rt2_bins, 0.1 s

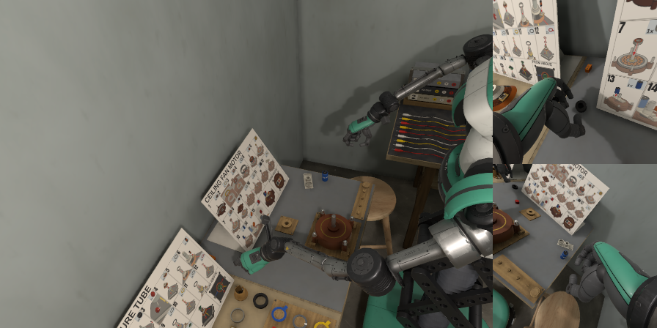R 392 -308 184, -4 16 -99, 98 22 0, 10, tips 17 29 107, 18 65 108, 6 43 74, -10 40 66, -21 39 60. L 655 239 42, 25 -31 -92, -76 -66 1, 23, tips 17 -21 106, 17 -73 107, 6 -44 74, -10 -40 66, -22 -39 60. Base. Camera 238 836 1235, 37 -62 -70, -91 -39 -13

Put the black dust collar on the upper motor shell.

0 129 125 129 128 128 125 229 128 128 128 128 128 128 128 128 128 128 128 128 128 128 128 130 127 124 128 128 130 195 128 128 128 128 128 128 128 128 128 128 128 128 128 128 128 128 128 128
